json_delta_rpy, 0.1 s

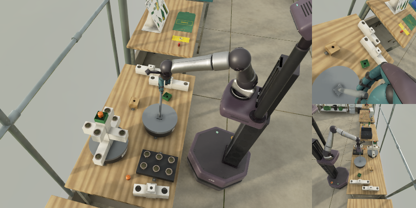R 509 206 364, -12 25 -96, 44 -85 -28, 10, tips 16 28 124, 24 54 125, 9 54 126, -10 43 56, -22 42 51. Base. Camera 183 1060 1359, 24 -58 -78, -91 -41 2

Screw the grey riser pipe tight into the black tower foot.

{"arm": {"position": {"x": -0.9, "y": -0.1, "z": 0.1}, "rotation": {"roll": -0.2, "pitch": 0.1, "yaw": -12.1}, "grip": 0.00}}
